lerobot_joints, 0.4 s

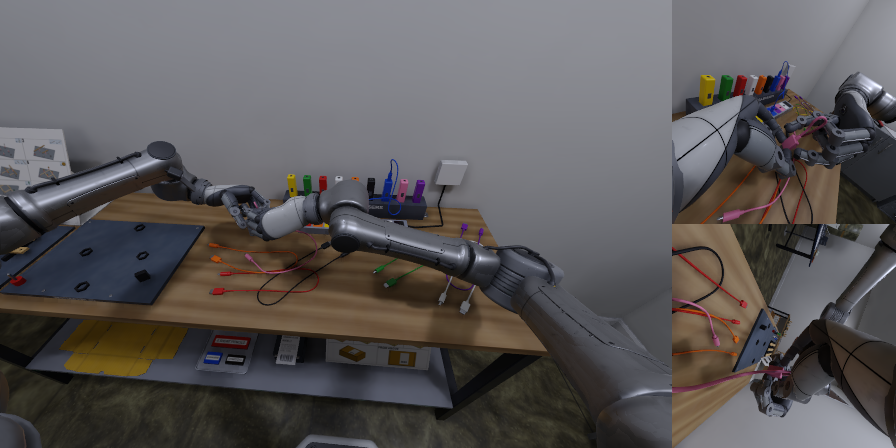R joints 59 24 -59 113 62 -33 -76, 565 221 173, 62 71 -33, -76 65 -4, 16, tips 15 28 134, 16 73 135, 7 47 80, -11 44 71. L joints 52 71 -50 94 147 -60 -6, 573 229 150, -55 -67 -50, -77 64 0, 3, tips 18 -37 121, 19 -64 123, 7 -49 68, -11 -47 60. Torso joints 652. Base. Head 4 42. Camera 139 8 557, 74 5 -68, 7 -100 0
{"right_j1.pos": 58.5, "right_j2.pos": 24.1, "right_j3.pos": -59.3, "right_j4.pos": 112.6, "right_j5.pos": 62.4, "right_j6.pos": -33.1, "right_j7.pos": -75.7, "right_grip.pos": 15, "right_thumb_x.pos": 14.9, "right_thumb_y.pos": 28.5, "right_thumb_z.pos": 134.3, "right_index_x.pos": 16.2, "right_index_y.pos": 73.3, "right_index_z.pos": 135.0, "right_middle_x.pos": 7.0, "right_middle_y.pos": 47.1, "right_middle_z.pos": 80.3, "right_ring_x.pos": -10.6, "right_ring_y.pos": 44.0, "right_ring_z.pos": 71.4, "left_j1.pos": 51.9, "left_j2.pos": 71.4, "left_j3.pos": -50.5, "left_j4.pos": 93.9, "left_j5.pos": 147.0, "left_j6.pos": -59.7, "left_j7.pos": -5.8, "left_grip.pos": 3, "left_thumb_x.pos": 17.5, "left_thumb_y.pos": -37.1, "left_thumb_z.pos": 121.4, "left_index_x.pos": 18.7, "left_index_y.pos": -64.5, "left_index_z.pos": 122.5, "left_middle_x.pos": 7.0, "left_middle_y.pos": -48.7, "left_middle_z.pos": 67.5, "left_ring_x.pos": -11.0, "left_ring_y.pos": -47.1, "left_ring_z.pos": 60.2, "t1.pos": 652.3, "forward.pos": 0.0, "left.pos": 0.0, "turn_left.pos": 0.0, "pan.pos": 4.2, "tilt.pos": 42.2}

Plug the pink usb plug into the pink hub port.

{"right_j1.pos": 58.5, "right_j2.pos": 24.1, "right_j3.pos": -59.3, "right_j4.pos": 112.6, "right_j5.pos": 62.4, "right_j6.pos": -33.1, "right_j7.pos": -75.7, "right_grip.pos": 8, "right_thumb_x.pos": 16.1, "right_thumb_y.pos": 34.4, "right_thumb_z.pos": 134.3, "right_index_x.pos": 16.2, "right_index_y.pos": 69.3, "right_index_z.pos": 135.0, "right_middle_x.pos": 6.2, "right_middle_y.pos": 47.1, "right_middle_z.pos": 80.7, "right_ring_x.pos": -10.6, "right_ring_y.pos": 43.0, "right_ring_z.pos": 71.4, "left_j1.pos": 51.9, "left_j2.pos": 71.5, "left_j3.pos": -50.5, "left_j4.pos": 94.0, "left_j5.pos": 146.9, "left_j6.pos": -59.7, "left_j7.pos": -5.8, "left_grip.pos": 0, "left_thumb_x.pos": 18.2, "left_thumb_y.pos": -51.3, "left_thumb_z.pos": 116.1, "left_index_x.pos": 20.6, "left_index_y.pos": -51.3, "left_index_z.pos": 116.4, "left_middle_x.pos": 7.0, "left_middle_y.pos": -47.9, "left_middle_z.pos": 67.6, "left_ring_x.pos": -11.0, "left_ring_y.pos": -47.1, "left_ring_z.pos": 60.2, "t1.pos": 652.3, "forward.pos": 0.0, "left.pos": 0.0, "turn_left.pos": 0.0, "pan.pos": 4.2, "tilt.pos": 42.2}
